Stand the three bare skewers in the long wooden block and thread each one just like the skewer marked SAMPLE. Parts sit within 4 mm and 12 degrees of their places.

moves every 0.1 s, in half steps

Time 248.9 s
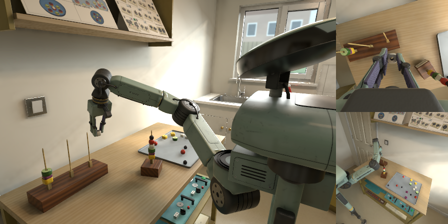C515 R418576455477594524571500570023e517554451

R428472420500482500500
R424478425500482500500
R420480424500482503500
R419486428500484503500
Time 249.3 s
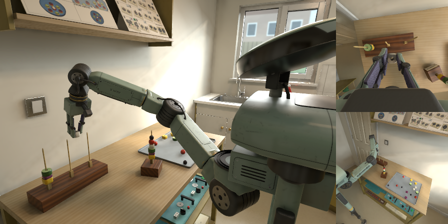C515 R401571438473594521562500579023e501551440

R416488432502484501500
R412492433502484501500
R413494439502486501500
R432498454500488503500
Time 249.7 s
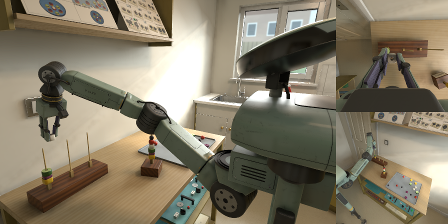C515 R383569425472594518553500585023e483551423

R452498470500492503500
R476500489
R491500498
hold
